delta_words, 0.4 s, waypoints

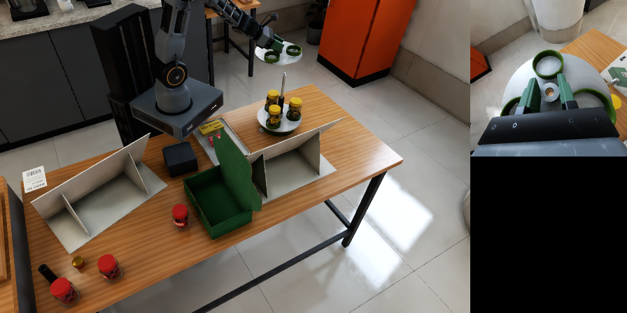R 196 725 1355, 88 48 -2, -2 -1 -100, 32. Base. Camera 1864, 0 73 69, 100 0 0

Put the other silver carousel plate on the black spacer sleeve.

R right 15 down 10 near 138 tipaway 0 close 32 B500500500
